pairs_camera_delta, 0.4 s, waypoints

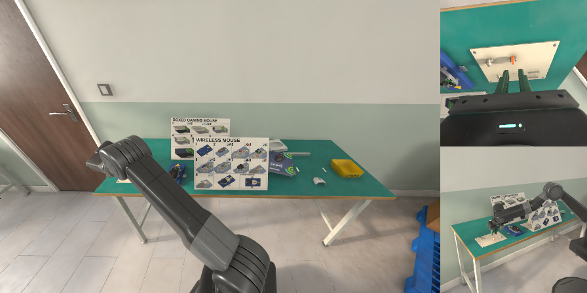R -515 144 868, 1 56 83, -100 -1 1, 20. Base. Head 14 34. Camera 687, 0 -82 -57

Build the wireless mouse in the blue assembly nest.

position x=+1 y=+34 z=+24 rotation rx=+0.1 ry=-0.6 rz=+0.0 | base forward=+0 left=+0 turn_left=+0.0
